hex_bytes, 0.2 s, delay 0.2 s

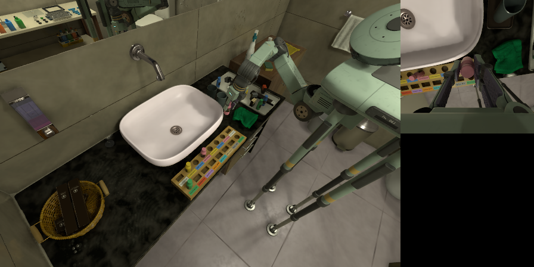R 197 654 710, -13 98 17, 78 0 63, 27. Base. Camera 864, 6 78 62, 100 -7 0

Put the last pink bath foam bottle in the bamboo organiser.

70375494C800800800CFA800800800
